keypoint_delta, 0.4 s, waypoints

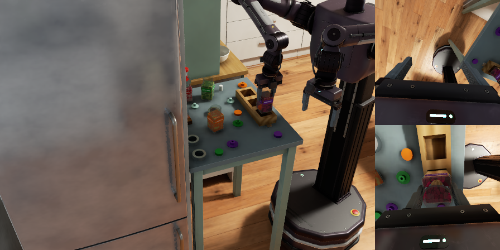R 321 1059 1598, -4 99 12, 95 0 33, 57. L 426 864 1179, 0 100 0, -60 0 80, 110. Base. Camera 2058, -2 60 80, 100 3 0

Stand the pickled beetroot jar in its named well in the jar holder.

R499515502512501500493500494 L500500500 B500500500
